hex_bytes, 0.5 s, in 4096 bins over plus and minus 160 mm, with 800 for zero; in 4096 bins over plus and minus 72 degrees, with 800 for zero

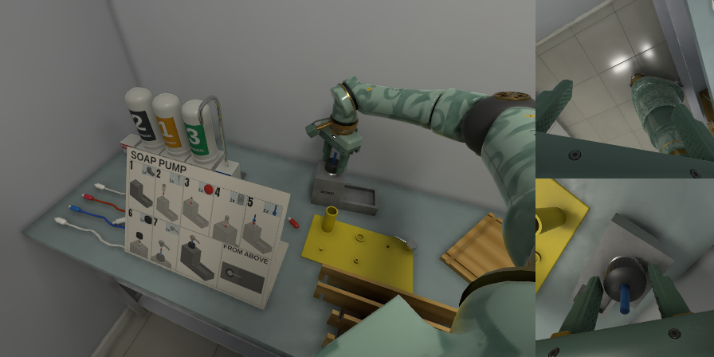R 189 507 554, 0 100 1, -50 0 87, 51. L -556 295 112, 0 100 0, 87 0 49, 110. Base. Camera 655, 0 72 70, 100 0 0

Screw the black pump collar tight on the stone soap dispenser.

80280480680080A40DB9B800800800800800800000800800800
